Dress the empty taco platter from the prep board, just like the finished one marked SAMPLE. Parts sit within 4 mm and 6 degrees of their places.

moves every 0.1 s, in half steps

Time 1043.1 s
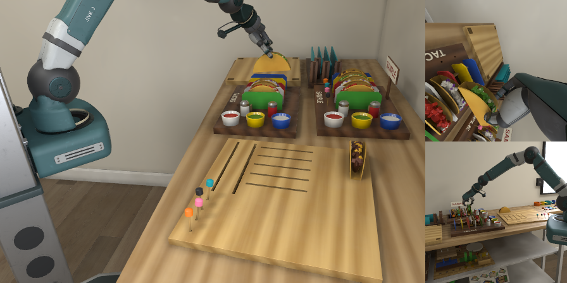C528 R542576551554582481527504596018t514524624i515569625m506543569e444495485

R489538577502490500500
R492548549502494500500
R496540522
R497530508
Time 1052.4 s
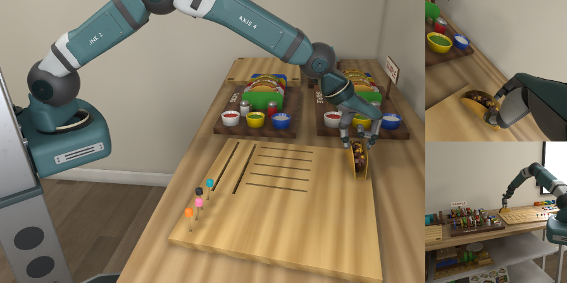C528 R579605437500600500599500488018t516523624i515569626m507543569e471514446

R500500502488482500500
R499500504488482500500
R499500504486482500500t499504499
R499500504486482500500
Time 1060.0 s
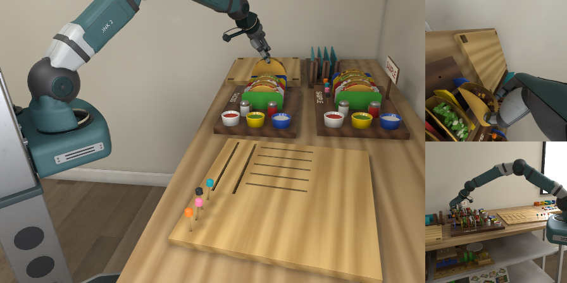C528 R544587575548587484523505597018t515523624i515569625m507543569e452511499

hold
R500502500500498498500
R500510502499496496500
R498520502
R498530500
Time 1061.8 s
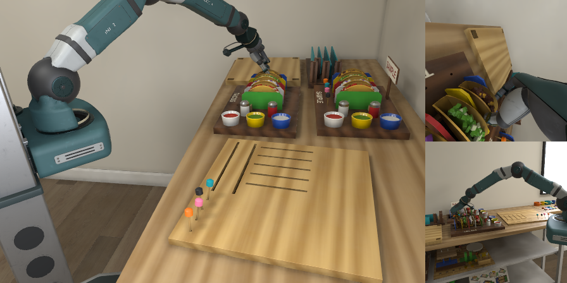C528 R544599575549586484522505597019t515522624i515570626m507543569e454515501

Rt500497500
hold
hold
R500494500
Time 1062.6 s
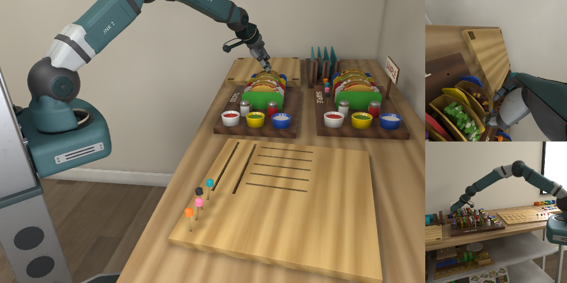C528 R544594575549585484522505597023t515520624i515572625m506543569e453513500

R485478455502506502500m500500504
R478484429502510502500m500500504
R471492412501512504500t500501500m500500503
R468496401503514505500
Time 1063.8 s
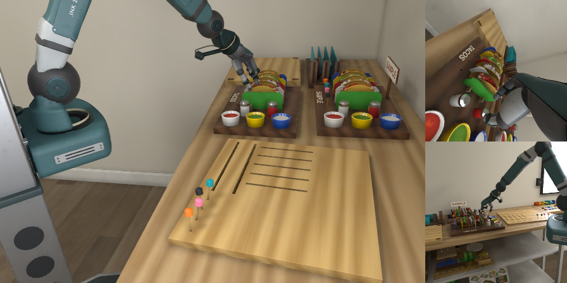C528 R523591517536590476552502585022t515521624i515573625m506543574e433485471

R471498398501522504500
R471500398503524505500
R471500398503524505500
R471500398501524504500
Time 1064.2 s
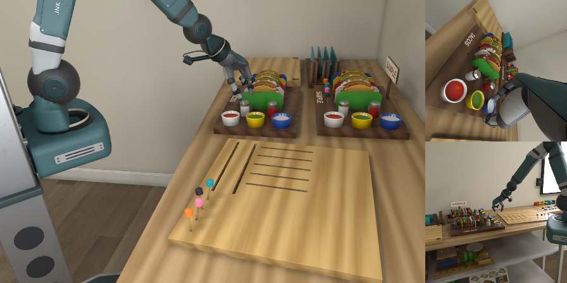C528 R516591495529592473566501575022t515521624i515573625m506543574e425480463

R471500396501526504500
R471500396504528503500
R471498396504528503500
R471498396504530503500
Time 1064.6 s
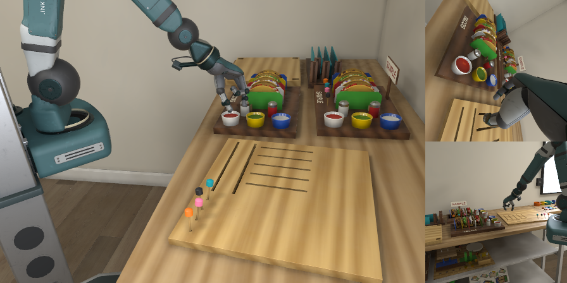C528 R509591474521593471580501560022t515521624i515573625m506543574e416478457

R470500393504532503500
R470502393501532504500
R472504394502532502500
R472506392504534503500
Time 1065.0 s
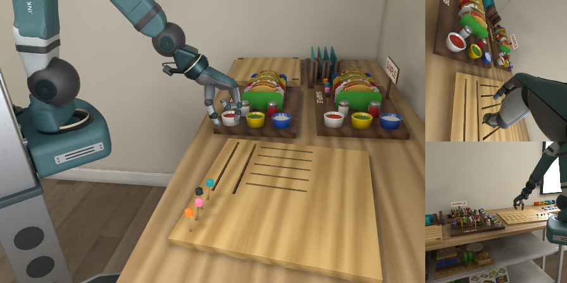C528 R502591455513594470591501542022t515521624i515573625m506543574e409477454

R470510391504536503500
R470514393504536501500
R470516393504536501500
R470520393504536503500
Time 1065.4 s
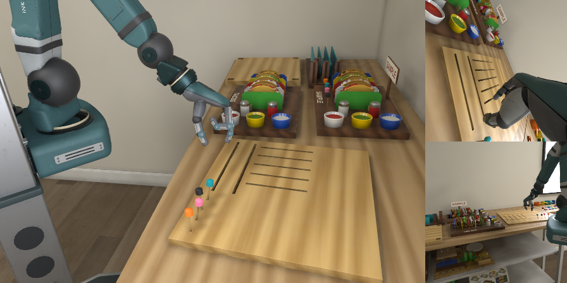C528 R494595431503596472599501512022t515521624i515573625m506543574e408477452

R470522393502536500500
R471524398502534500500
R471522408502532500500
R478516427502524500500
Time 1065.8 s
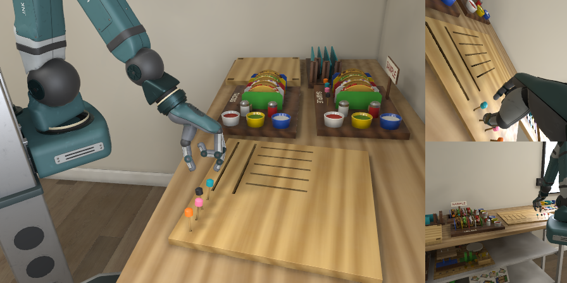C528 R488599413496597474599501490022t515521624i515573625m506543574e413477448

R485510449500516500500
R491504470
hold
hold
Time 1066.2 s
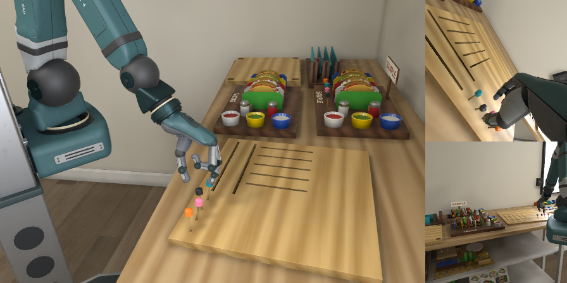C528 R485601404494597475598501480022t515521624i515573625m506543574e415478446

R500500498
Rt500505500i500495500
R500502500498496502500t500503500i500497500
R497502504495492503500t500504500i500496500
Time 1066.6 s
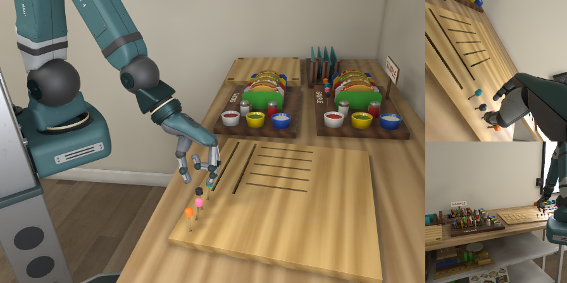C528 R485601404494596474598502482017t515524624i515570626m507543574e415478446

R497502506495490505500t500503499i500497499
R497500506493488505500t500500499i500499500
R499500504493488505500t500502500i500498500m500500499
R499502504495490503500t500501500i500498500m500500498
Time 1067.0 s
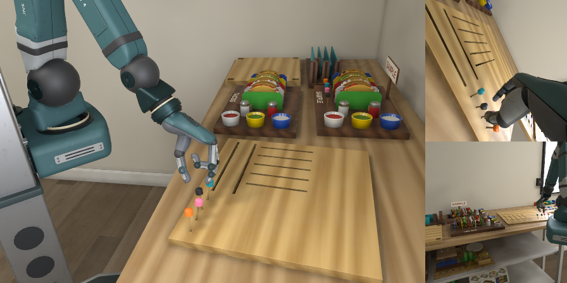C528 R485601405493595469599504489015t515526624i515568625m507543573e414478446

R500510502
R500516498t500499500i500501500m500500502
R503522496500500500500i500501500
R503524496
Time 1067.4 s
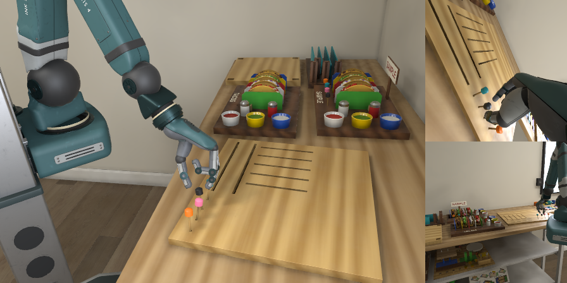C528 R485605405493594468600505491014t515526624i516568625m507543574e418479444

R500520498
R500514498
R500508498
hold
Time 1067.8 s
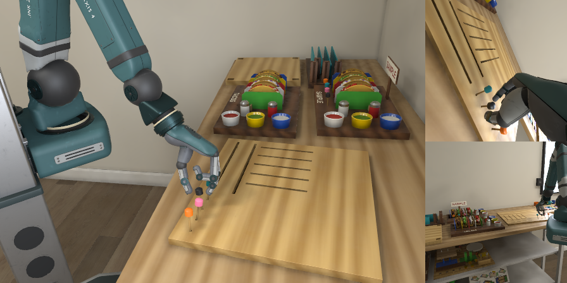C528 R485608404493594468599505491015t515526624i516568625m507543574e421480442

hold
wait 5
Rt500504500i500496500
hold
Rt500504500i500496500
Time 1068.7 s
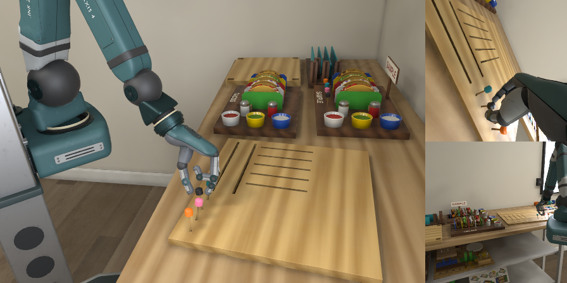C528 R485608404493594468599505491010t515529624i516565625m507543574e421480442

Rt500503500i500496500
Rt500503500i500496500
Rt500503500i500496500
Rt500503500i500495500
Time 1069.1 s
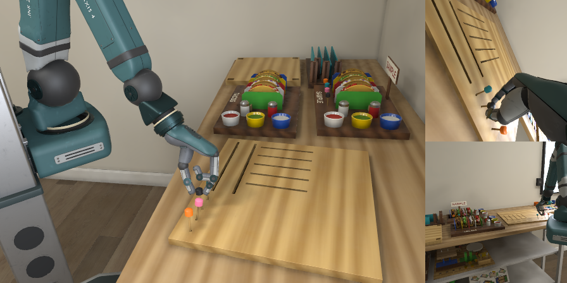C528 R485608404493594468599505491005t515532624i516561626m507543574e421480442

Rt500499500i500499500
Rt500501499i500498499m500500498
Rt500504499i501497499
R498498502m500500497
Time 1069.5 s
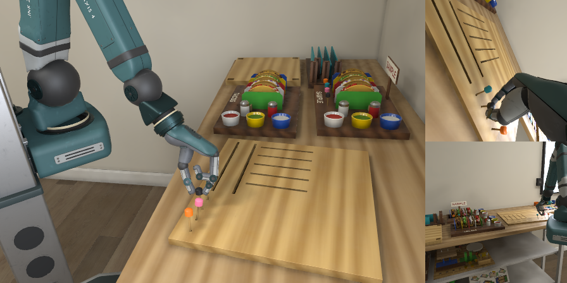C528 R485608404493594468599505491005t515532624i516560625m507543573e421480442

R498492502
R498486502t500503500i500496499m500500498
R497480504
R497474506
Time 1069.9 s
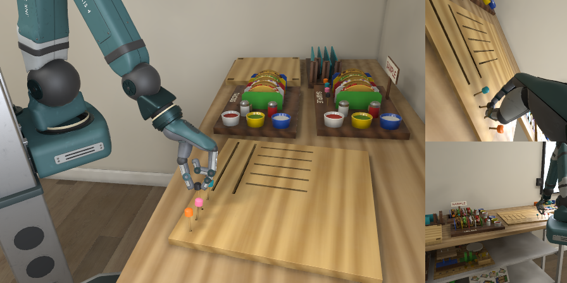C528 R484604405493594468600505491004t515532624i516559625m507543571e418479444

R497468506
R497470506
R499476504
R500484502t500504500i500498501m499500504
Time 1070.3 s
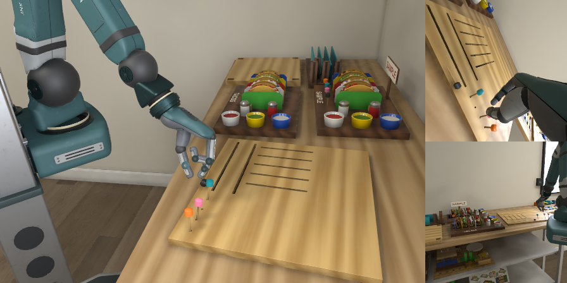C528 R484598406493595468600504492000t515535624i516556625m507543571e411477448

hold
Ri500496500
Rt500504500i501495499
Ri501496500
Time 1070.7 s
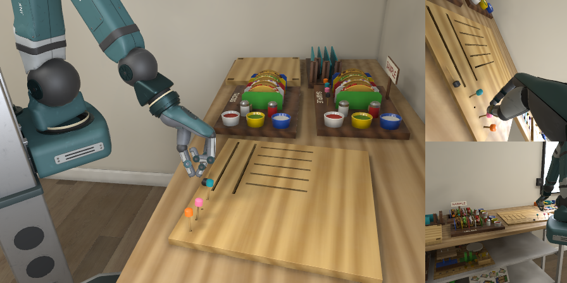C528 R484598406493595468600505492000t516539624i517552625m506543574e411477448

Rt499504500i500498500
Rt500502499
Rt500503499i500497499m501500499
Rt500499500i500501500
Rt500492500i499509500
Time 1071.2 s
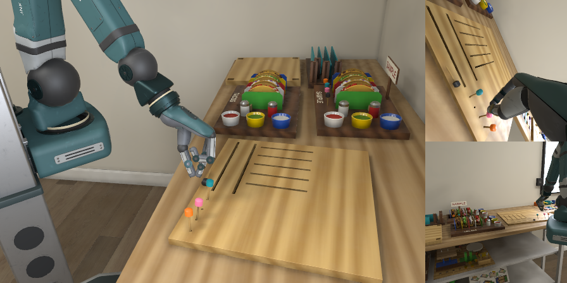C528 R484598406493595468600505492000t515539624i516553626m507543574e411477448

Rt500487500i499515500m500500501
Rt500488500
hold
hold
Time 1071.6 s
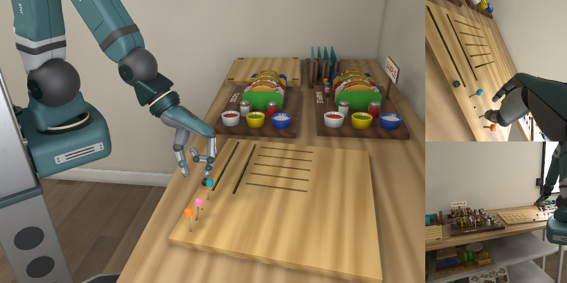C528 R484598406493595468600505492013t515527624i516567626m507543575e411477448

hold
hold
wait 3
R502502490498500502500
R502506478497500504500
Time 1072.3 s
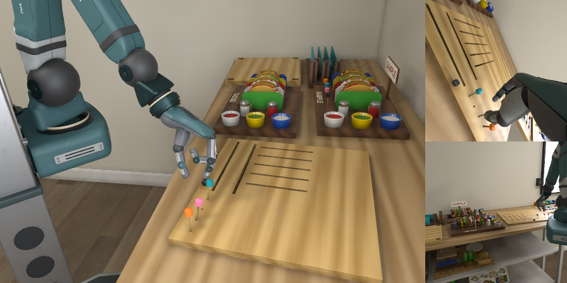C528 R484598404492594468600505492014t515526624i516567626m507543575e411477448

R504512464495500505500
R506514456493498505500
R505512460495498505500
R503506470497500504500
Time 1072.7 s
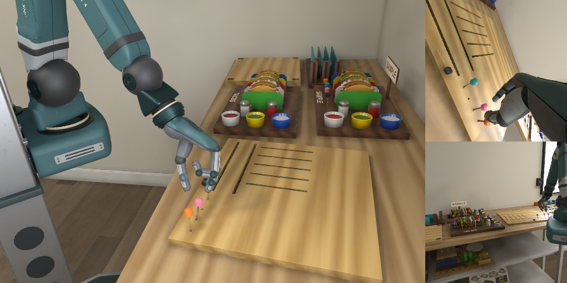C528 R485601397489593464599509492014t515526624i516567626m507543575e417478444

R501504484498500502500
hold
R498500500
hold
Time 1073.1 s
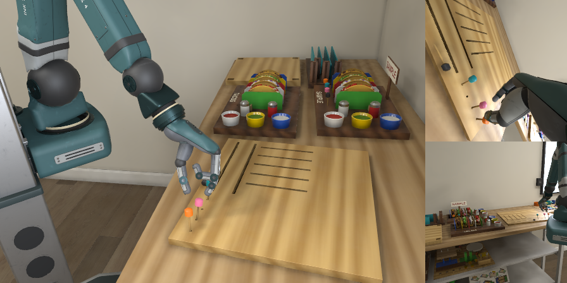C528 R485601395489592464599509492014t515526624i516567626m507543575e418479443

hold
R502500500500496502500
R502500502497494504500
R503500505497492506500
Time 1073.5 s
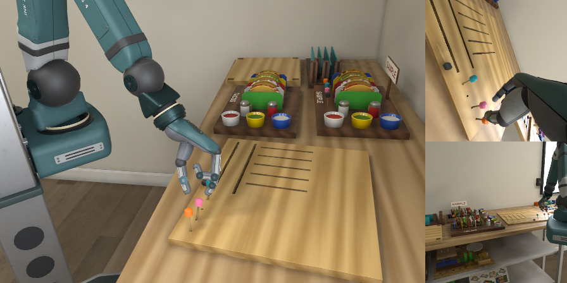C528 R485601395488592462599511495014t515526624i516567626m507543575e418479443

R503500505497490506500
R504502503497490506500
R504502503497490506500
R504500503497492506500
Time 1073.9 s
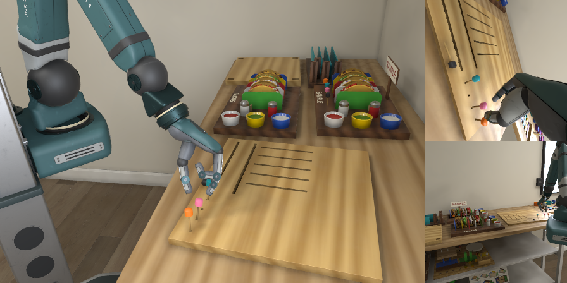C528 R486602396487590459599515502014t515526624i516567626m507543575e418479442

R504500503497494504500
R502508502
R498516500
R496522497
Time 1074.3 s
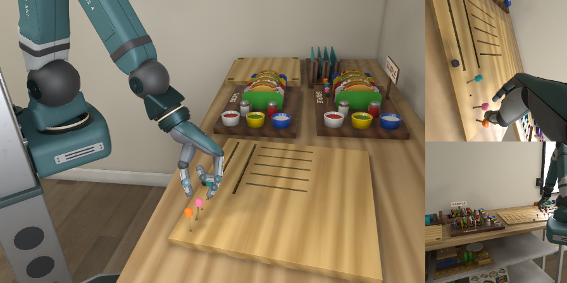C528 R486604396487590458599517504014t515526624i516567626m507543575e420479442

R496524497
R496520497
R496514499
hold
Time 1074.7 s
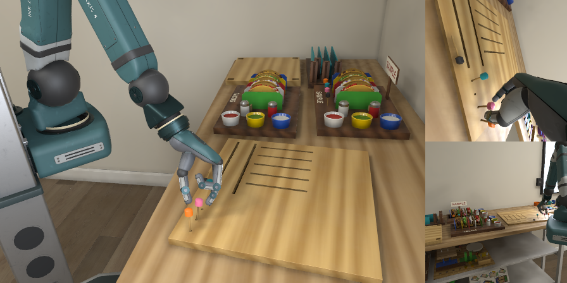C528 R485608395487590458599517504014t515526624i516567626m507543575e423481439

R500502500
hold
hold
Rt500506500i500494500
hold
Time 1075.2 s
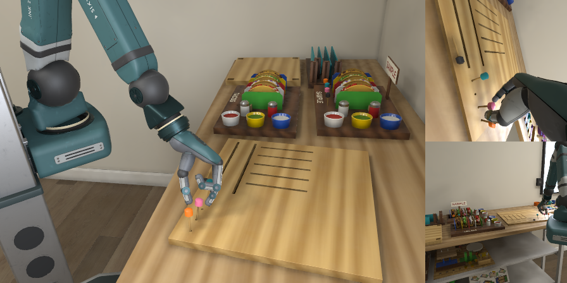C528 R485608395487590458599517504010t515529624i515564626m507543575e424481439

Rt500506500i500494500
Rt500505500i501493500
Rt500504500i501493500
Rt500502499i500496498m500500499
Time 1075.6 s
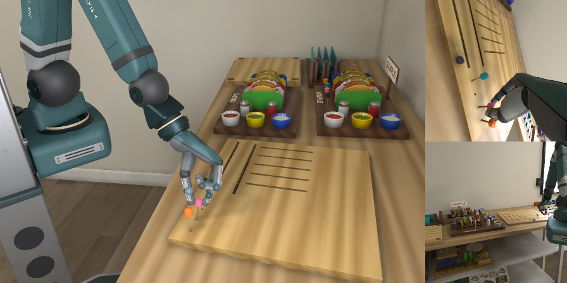C528 R485608395487590458599517504004t515532625i516560627m506543575e424481439

Ri500497498m500500498
R500496500m500500497
R502490500m500500497
R504482503
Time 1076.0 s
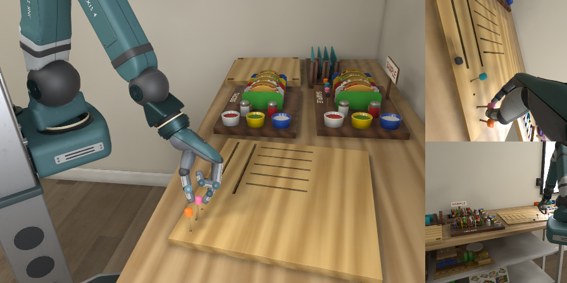C528 R485607395487590458599517504005t515532624i516559625m507543572e423480440

R504476503
R504470503500498500500
R506468503
R506474501
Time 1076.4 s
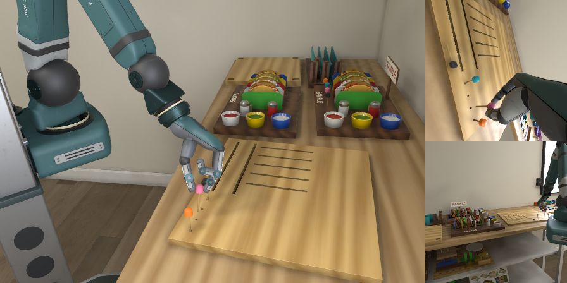C528 R487600396487590458599516505005t515532624i516559625m507543571e418479443

R504482501
R502490500
hold
hold
R500500500
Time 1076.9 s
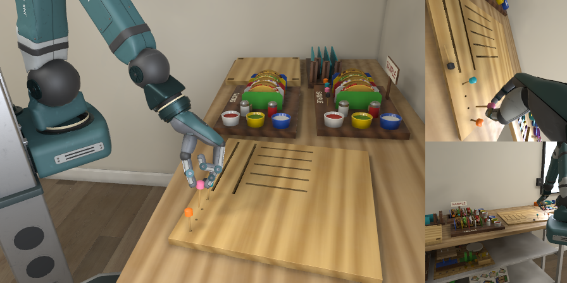C528 R487598396487590458599516505005t515532624i516559625m507543571e416478444

R500498502
R502490514500496500500
R505480529500492500500
R509464552500488500500
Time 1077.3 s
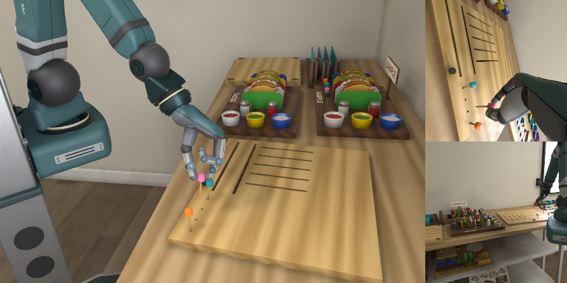C528 R488595401489590457598516509005t515532624i516559625m507543571e414478446

R512452571502484500500
R514446584502480498500
R517444590502478498500
R520446595502476500500
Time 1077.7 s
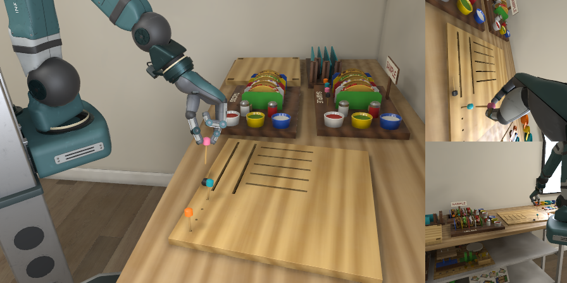C528 R491583418496590457596516525005t515532624i516559625m507543571e402476454

R526452598504474501500
R531462601504474499500
R537470602504474499500
R541478604504474499500
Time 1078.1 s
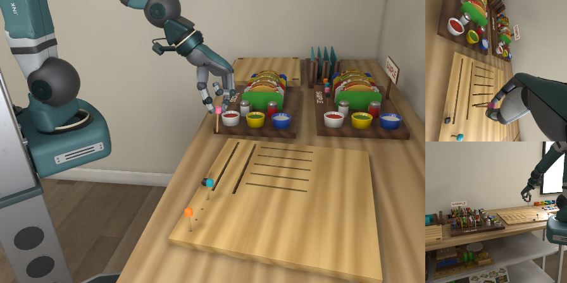C528 R498575439505591459589515543005t515532624i516559625m507543571e396476455

R545488605504474499500
R545494605504476499500
R544498607504476501500
R538500610504476501500
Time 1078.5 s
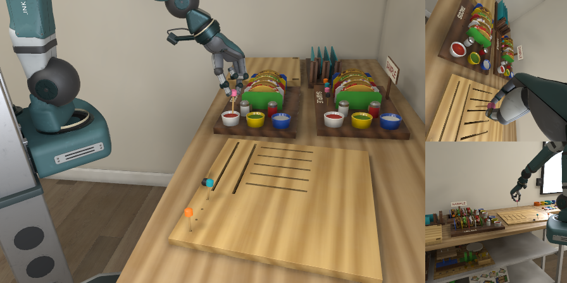C528 R508574461512592462580514559005t515532624i516559625m507543571e403476454

R531500613504478499500
R521500613504478499500
R513500614504478499500
R505502614504478499500
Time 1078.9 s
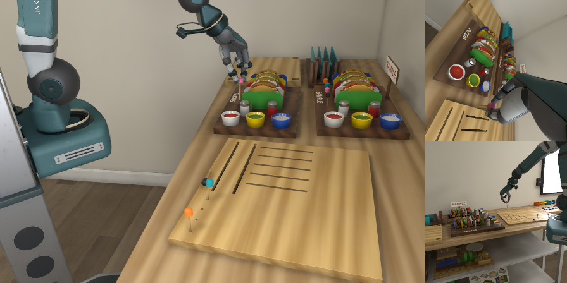C528 R513574484518592466569512571005t515532624i516559625m507543571e411477457

R498502615504478501500
R494502617504478501500
R490506616504478501500
R490512614504480501500
